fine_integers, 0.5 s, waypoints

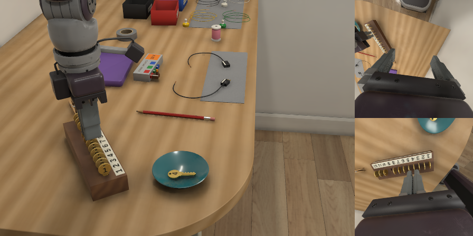R 468 -201 880, 1 0 -100, -87 -49 -1, 6. L 438 41 1102, 0 0 -100, 0 100 0, 94. Camera -115 -407 1293, 83 8 -55, 8 -100 -3
46772,-20101,87959,-27009,15889,-125,601,43824,4063,110162,-3,-31395,-25,9400

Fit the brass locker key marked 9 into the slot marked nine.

46824,-20479,83673,-27145,15810,-32,800,43834,4067,110158,-2,-31405,-17,9400
